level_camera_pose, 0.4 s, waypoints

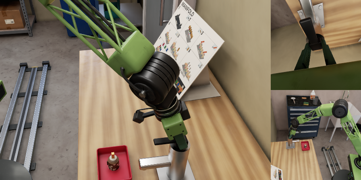R 128 579 494, 35 93 5, -15 0 99, 33. Camera 1616, 0 63 78, 100 0 0
R532645374535593505485500599033

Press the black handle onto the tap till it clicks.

R532645374535593505485500599047
